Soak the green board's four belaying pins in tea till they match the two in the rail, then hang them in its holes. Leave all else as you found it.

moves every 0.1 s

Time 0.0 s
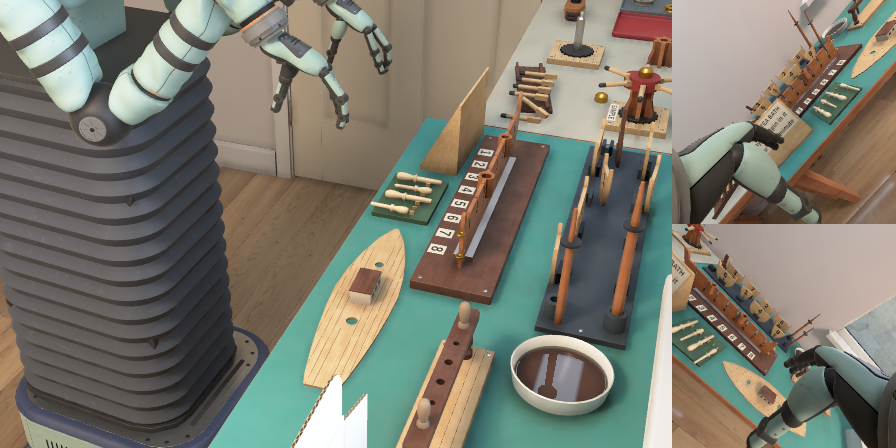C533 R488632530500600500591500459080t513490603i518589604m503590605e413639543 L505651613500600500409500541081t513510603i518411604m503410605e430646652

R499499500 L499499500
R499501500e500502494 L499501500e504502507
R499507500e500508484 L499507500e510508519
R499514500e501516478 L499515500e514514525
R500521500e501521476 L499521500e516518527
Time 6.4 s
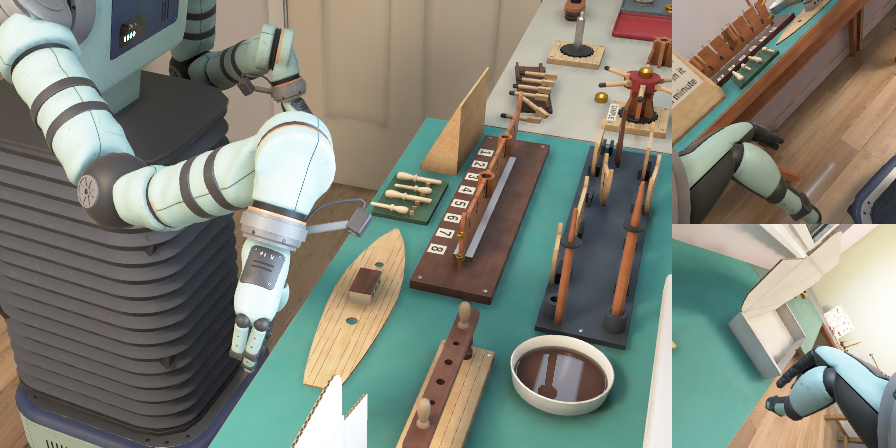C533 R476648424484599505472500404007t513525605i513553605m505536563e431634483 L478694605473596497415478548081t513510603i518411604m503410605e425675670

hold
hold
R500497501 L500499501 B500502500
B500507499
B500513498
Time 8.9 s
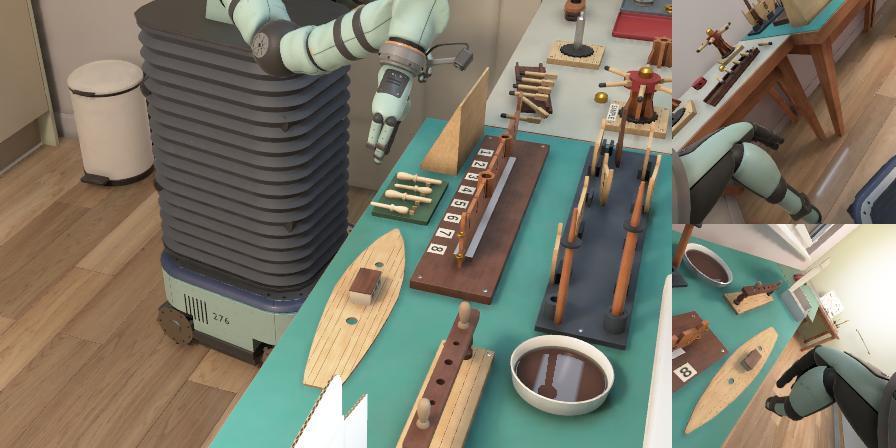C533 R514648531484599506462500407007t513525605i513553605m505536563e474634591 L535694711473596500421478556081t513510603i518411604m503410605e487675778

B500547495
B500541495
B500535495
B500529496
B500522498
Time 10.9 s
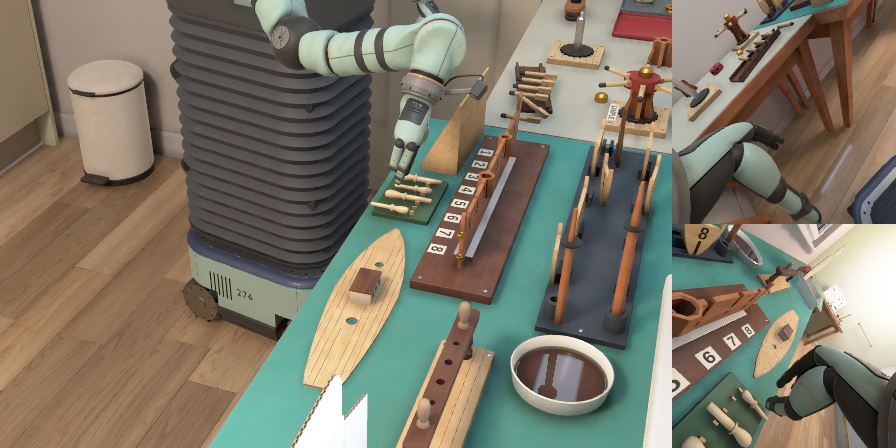C533 R522669551484598507460500408007t513525605i513553605m505536563e480641615 L546694729473596501422478558081t513510603i518411604m503410605e502675800

R499503502
R499501501
R500499501
hold
hold
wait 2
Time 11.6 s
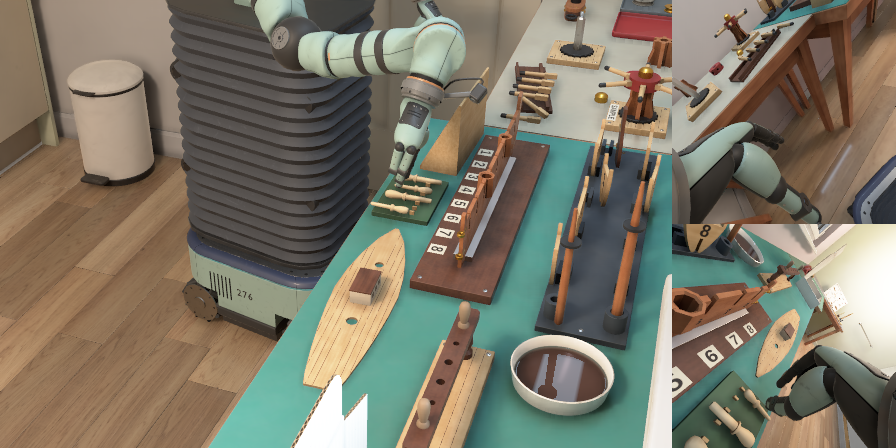C533 R522670551484598507460500408007t513525605i513553605m505536563e480641615 L546694729473596501422478558081t513510603i518411604m503410605e502675800

R499509501e497499498
R500520501
R500523500500499500500
R500520500
R499513501
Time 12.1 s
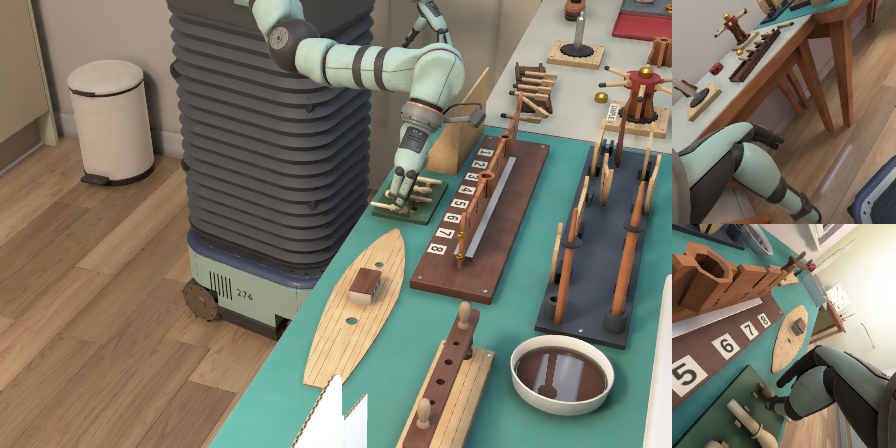C533 R522681550484598507461500408007t513525605i513553605m505536563e479642615 L546694729473596501422478558081t513510603i518411604m503410605e502675800

R499508502
R500504502
R500501501
hold
hold
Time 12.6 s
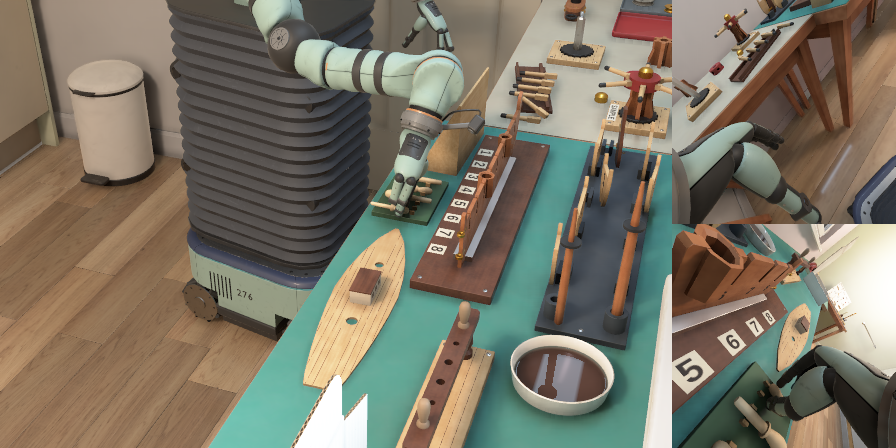C533 R522683550484598507461500408007t512525605i513553605m505536563e479643615 L546694729473596501422478558081t513510603i518411604m503410605e502675800

R499499501t501505500i500497500
Rt500507500i500495500
hold
Rt501507500i500499500
Rt501504499i501497499
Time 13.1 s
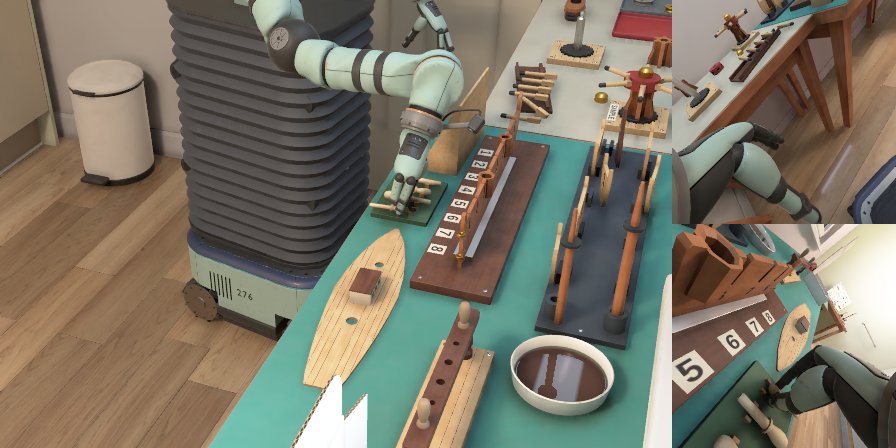C533 R522683550484598507461500408001t512530606i513551606m505536563e479643615 L546694729473596501422478558081t513510603i518411604m503410605e502675800

Rt501505498i501495498m500500498
Rt501505498i501493498
Rt501506498m500500497
Ri500495499
hold
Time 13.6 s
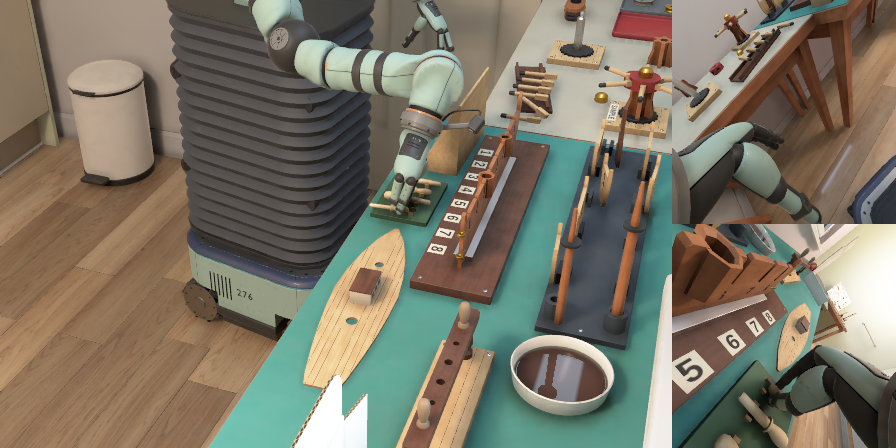C533 R522683550484598507461500408000t512530605i513549605m505536560e479643615 L546694729473596501422478558081t513510603i518411604m503410605e502675800

hold
hold
R499497501
R499489501m500500499
R500479501
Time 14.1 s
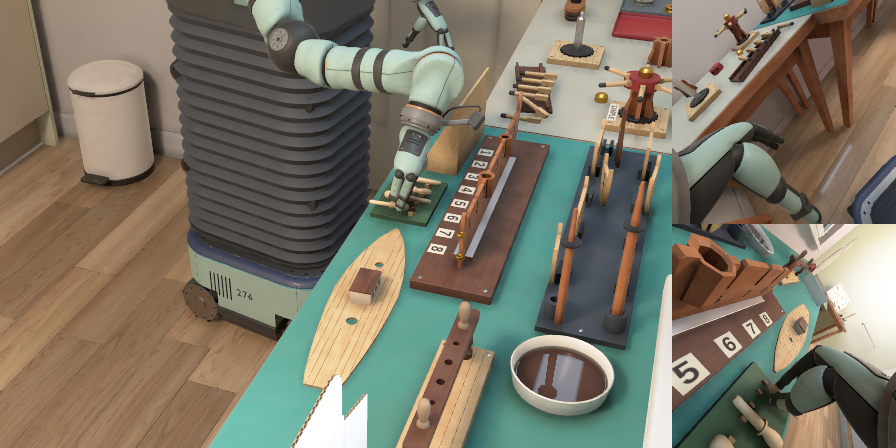C533 R522681550484598507461500408000t512530605i513550606m505536559e478643615 L546694729473596501422478558081t513510603i518411604m503410605e502675800

R500469501
R499462502
R499457502
R500454501e509487496
R500456501e510485495
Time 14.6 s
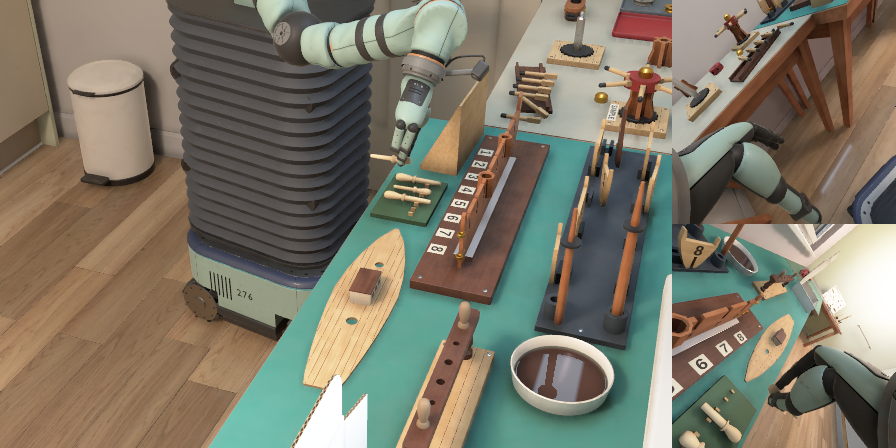C533 R522659550484599507461500408000t512530605i513550606m505536559e481639614 L546694729473596501422478558081t513510603i518411604m503410605e502675800

R499462501
R500471502
R500481502
R500490501
R499496501
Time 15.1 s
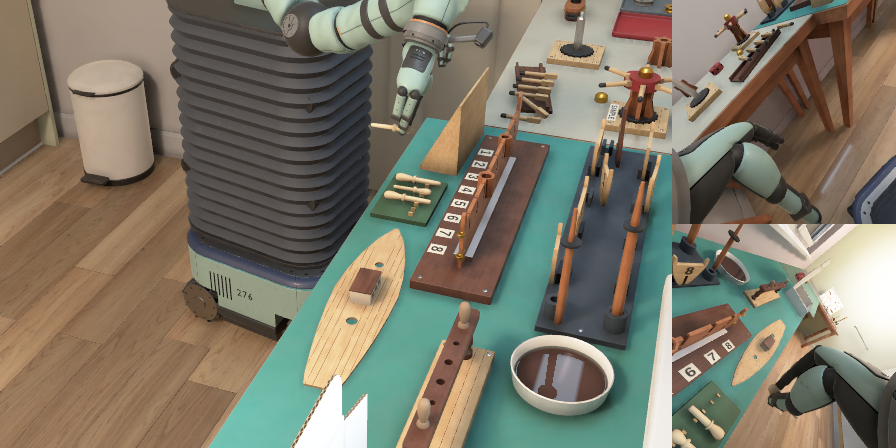C533 R522648550484598507461500408000t512530605i513550606m505536559e485634613 L546694729473596501422478558081t513510603i518411604m503410605e502675800

hold
hold
hold
B500497501
B500492503
B499486505
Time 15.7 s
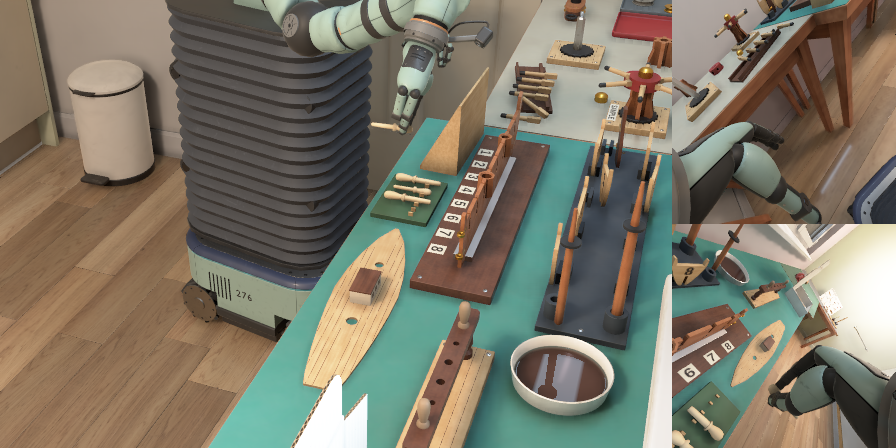C533 R522648550484598506462500408000t512530605i513550606m505536559e485634612 L546694729473596500421478558081t513510603i518411604m503410605e501675798

B499480508
B499474510
B498469511
B498464513
B499460516
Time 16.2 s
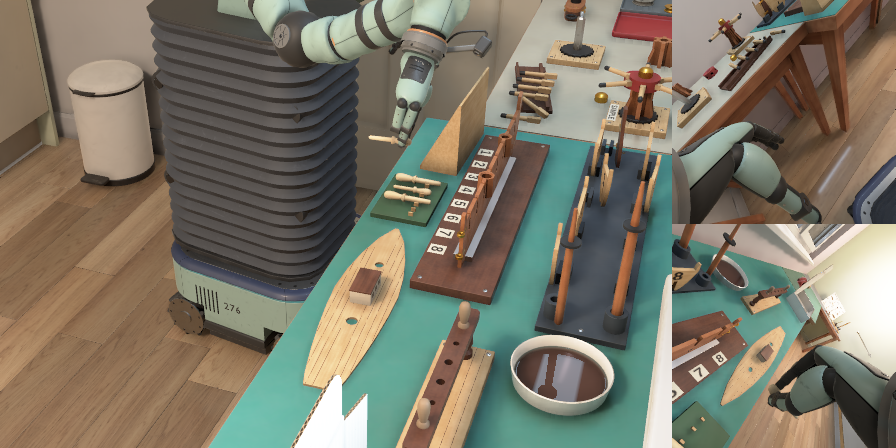C533 R521648539483598506465500406000t512530605i513550606m505536559e481634600 L537694719473596499419478554081t513510603i518411604m503410605e490675787

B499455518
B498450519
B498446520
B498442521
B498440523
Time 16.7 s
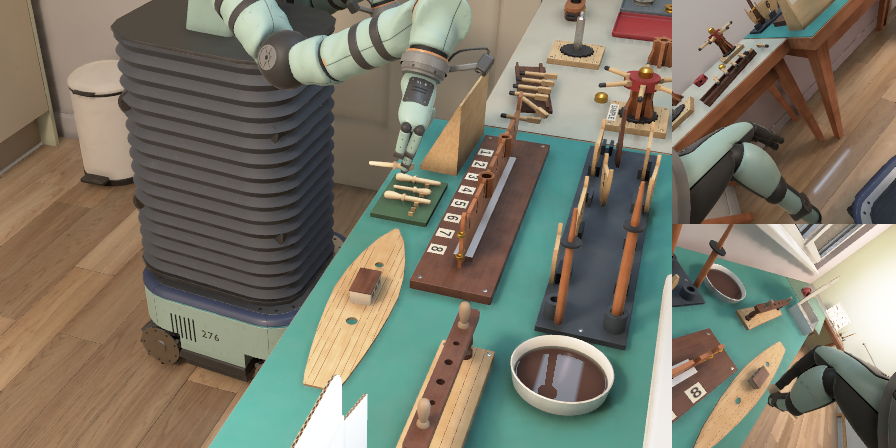C533 R521648520483598505472500404000t512530605i513550606m505536559e477634578 L523694700473596497415478548081t513510603i518411604m503410605e471675765

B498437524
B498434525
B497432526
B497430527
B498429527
